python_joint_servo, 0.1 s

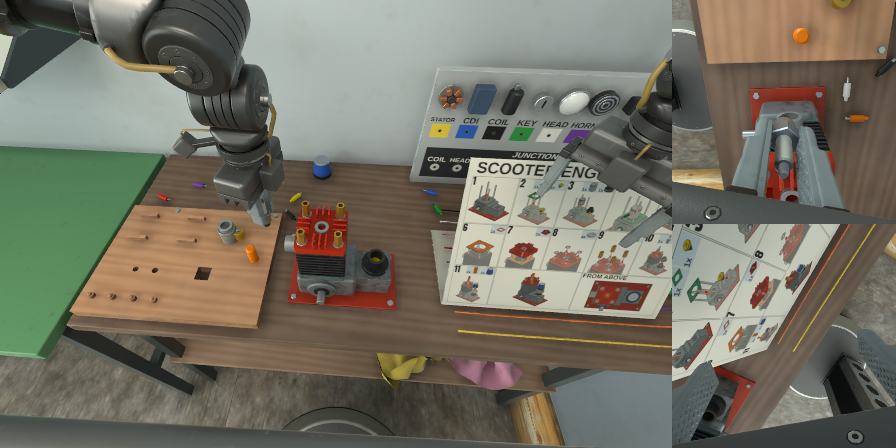R joints 140 46 -131 125 -70 25 -150, 428 -341 266, 0 0 -100, -76 -65 0, 110. L joints 116 20 -110 118 -70 17 80, 456 142 205, 0 1 -100, 96 -28 0, 19. Torso joints 743. Base. Camera 125 3 607, 61 3 -79, 5 -100 0
right.servo_j([2.438, 0.798, -2.293, 2.175, -1.215, 0.442, -2.612])
right.gripper.move(0.110)
left.servo_j([2.029, 0.356, -1.920, 2.052, -1.218, 0.295, 1.390])
left.gripper.move(0.019)
torso.move(0.743)
base.move(0.000, 0.000, 0.000)

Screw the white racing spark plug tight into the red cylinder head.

right.servo_j([2.440, 0.799, -2.293, 2.174, -1.215, 0.444, -2.613])
left.servo_j([2.048, 0.262, -1.871, 1.981, -1.228, 0.352, 1.612])
left.gripper.move(0.009)
